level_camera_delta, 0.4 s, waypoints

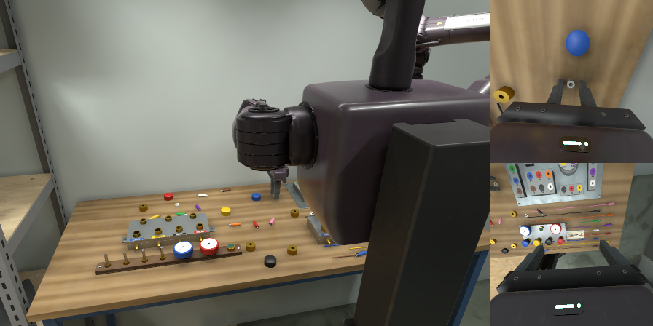R 494 330 1014, 0 100 0, 98 0 21, 110. L 122 657 1128, 0 100 0, -21 0 98, 30. Base. Camera 673, 0 42 91, 100 -1 0

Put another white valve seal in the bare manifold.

R500500500500500500500 L500500500500500499479 B500500500
